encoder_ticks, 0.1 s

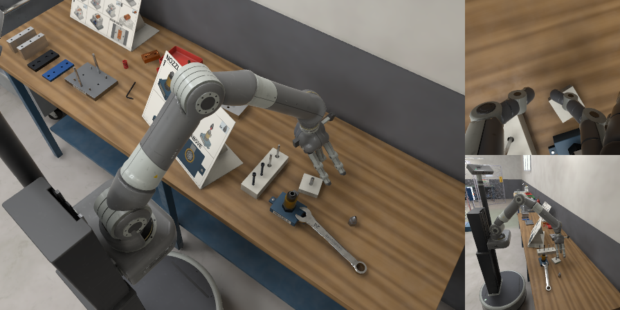R joints 9 36 -11 93 -3 45 69, 683 -198 93, 21 -9 -97, -25 -97 3, 25, tips 0 -26 176, 30 125 157, 0 23 178, -30 123 159. Torso joints 754. Base. Camera -120 -546 1237, 43 39 -81, 68 -73 1
2151,2453,1924,3105,2009,2563,2838,25,0,-26,176,30,125,157,0,23,178,-30,123,159,754,0,0,2048

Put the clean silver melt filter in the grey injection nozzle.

2164,2422,1902,3168,2001,2515,2900,25,0,-25,175,30,124,157,0,23,178,-30,125,157,755,0,0,2048
